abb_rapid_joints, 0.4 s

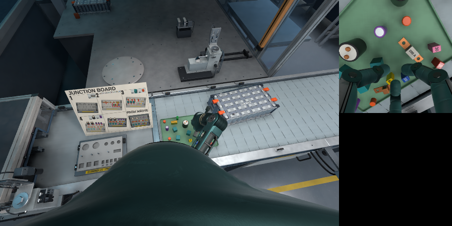R joints 41 7 100 36 -90 119, 400 -190 81, 0 0 -100, -90 -44 0, 22, tips 0 -19 152, 17 10 152, -17 10 153. Torso joints 816. Base. Camera 96 -5 843, 50 -4 -87, -8 -100 0
MoveAbsJ [40.7,7.4,100.3,36.1,-89.5,119.2], vmax, fine, tool0;
g_MoveTo 22.5;
Set_thumb [0.0,-19.4,152.3];
Set_index [17.3,10.0,152.2];
Set_middle [-16.7,9.6,152.5];
Set_torso [815.7];
Set_base [0.0,0.0,0.0];

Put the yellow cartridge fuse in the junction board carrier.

MoveAbsJ [40.4,3.1,106.5,37.3,-93.1,117.5], vmax, fine, tool0;
g_MoveTo 22.6;
Set_thumb [0.0,-19.5,152.3];
Set_index [17.4,10.2,152.1];
Set_middle [-16.8,10.1,152.7];
